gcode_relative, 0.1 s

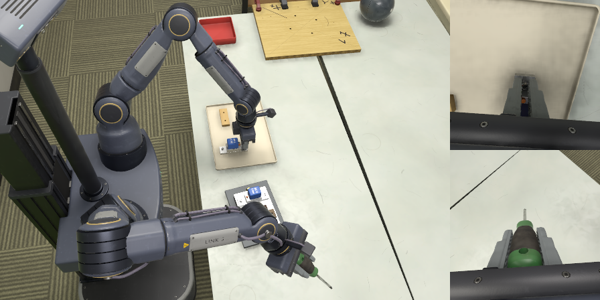R 539 -382 244, 55 -21 -81, -54 -83 -16, 31. L 480 152 33, 0 -1 -100, 2 -100 1, 8. Base. Camera 301 -703 1220, 7 57 -82, 99 -13 0

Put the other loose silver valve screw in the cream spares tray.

T1 G91 G1 X0.0 Y0.0 Z0.0 A0.0 B0.0 C0.0 S1.0
T2 G91 G1 X0.1 Y0.2 Z-1.8 A0.0 B0.0 C0.0 S7.0
